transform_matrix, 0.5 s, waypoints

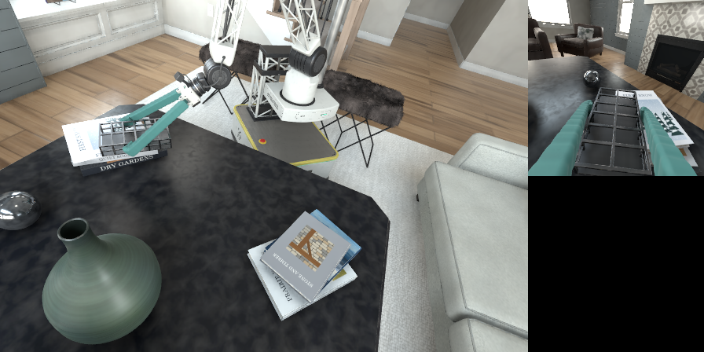R 335 -879 604, 1 -82 -58, -100 -1 0, 151. Camera 1250 -794 1286, -62 36 -70, 36 92 16
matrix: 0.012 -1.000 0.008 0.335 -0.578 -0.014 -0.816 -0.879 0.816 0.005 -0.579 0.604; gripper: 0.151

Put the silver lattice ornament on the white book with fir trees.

matrix: -0.012 -0.999 -0.037 0.239 -0.577 0.037 -0.816 -0.960 0.817 0.011 -0.577 0.602; gripper: 0.142
